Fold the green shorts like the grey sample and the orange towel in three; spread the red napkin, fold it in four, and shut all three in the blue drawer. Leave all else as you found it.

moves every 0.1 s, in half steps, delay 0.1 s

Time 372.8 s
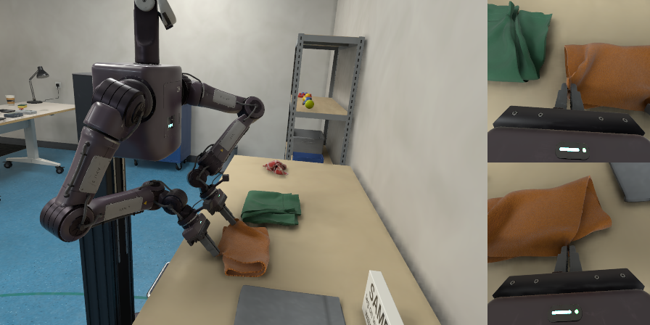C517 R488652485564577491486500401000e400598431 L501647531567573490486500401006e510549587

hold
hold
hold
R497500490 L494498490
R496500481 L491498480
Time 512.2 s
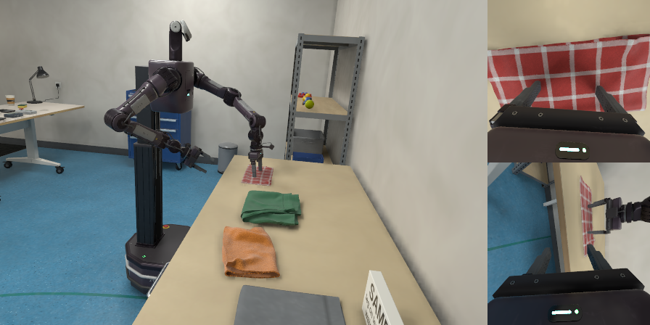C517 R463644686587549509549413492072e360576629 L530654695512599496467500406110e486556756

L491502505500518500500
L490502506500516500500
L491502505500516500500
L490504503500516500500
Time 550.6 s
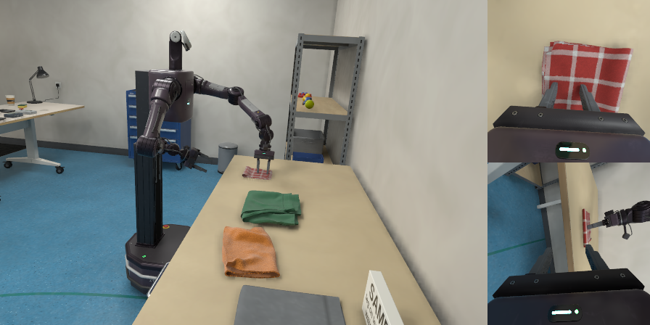C517 R461648700591540507541409494066e395604625 L537654697497598480401500514044e492554761

L484504505
L478504506
L475504505
L471504506
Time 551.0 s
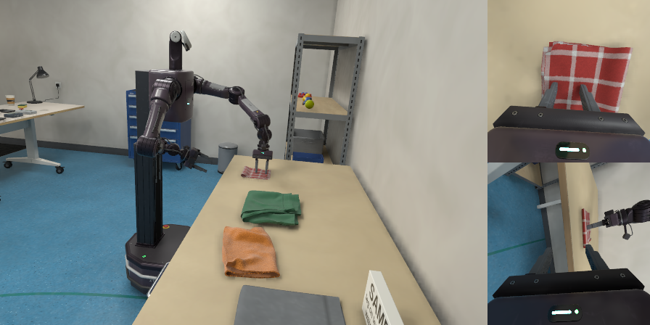C517 R461648700591540507541409494066e395604625 L534654698498598480401500514044e492554764

L467504508
L464504510
L460504507
L456504507
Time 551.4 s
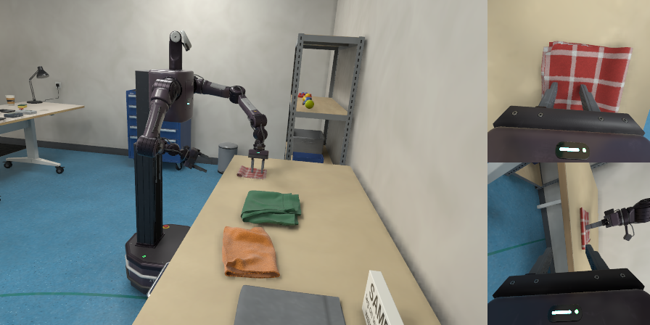C517 R461648700591540507541409494066e395604625 L528654699498598480401501514044e493553769

L454504509
L452504510
L452504510
L449504509
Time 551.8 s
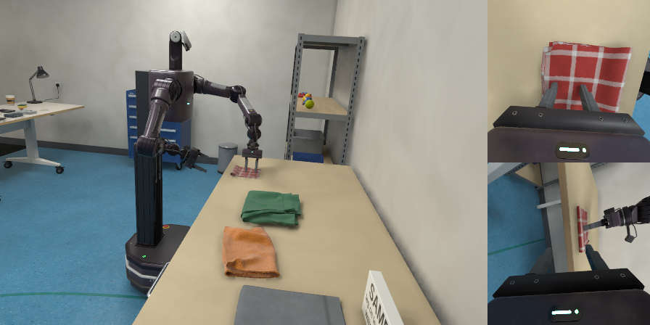C517 R461648700591540507541409494066e395604625 L519654700498598480401501514044e494553775

L449506509
L452506510
L454504509
L457504509
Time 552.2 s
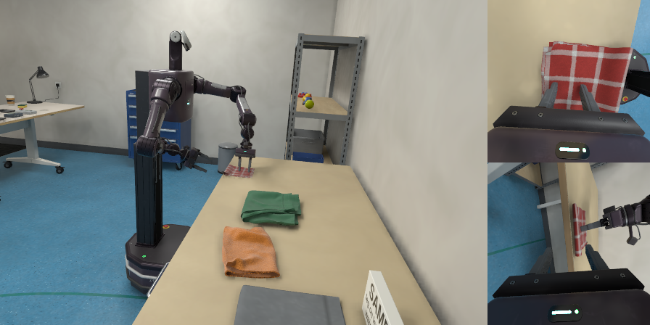C517 R461648700591540507541409494066e395604625 L509654701498598480401501514044e494554779

L458504508
L463504508
L467504508
L472504507
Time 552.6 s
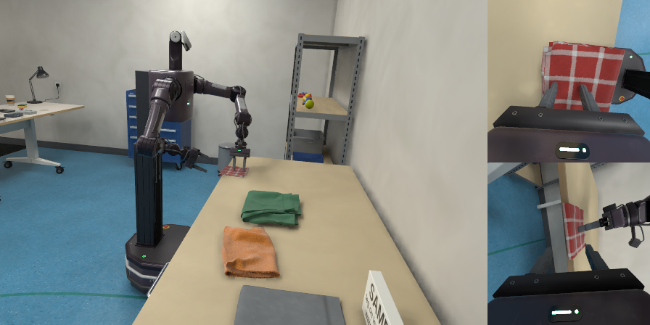C517 R461648700591540507541409494066e395604625 L502654702498598480401501514044e494554782

L475506505
L480506505
L482506506
L487506505
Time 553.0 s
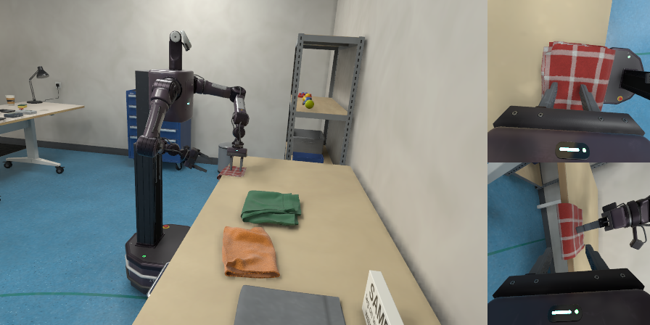C517 R461648700591540507541409494066e395604625 L498654703498598480401501514044e494555784

hold
hold
hold
hold
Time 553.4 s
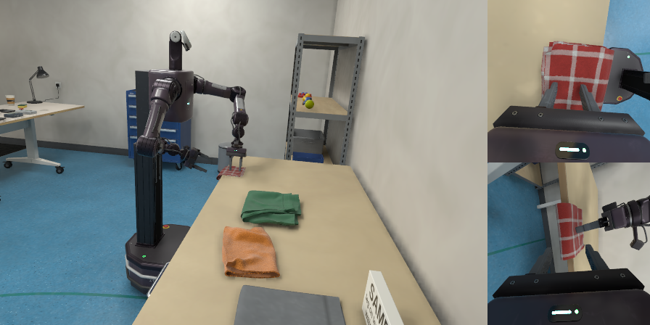C517 R461648700591540507541409494066e395604625 L498654703498598480401501514044e494555784

R501508506497506495503e484512521 L496498505503500501500
R504516511494510490506e470524543 L496492505502500499500
R507518512494512490500e469526550 L498484504
R509518511494512490509e475522552 L500476504499500498500
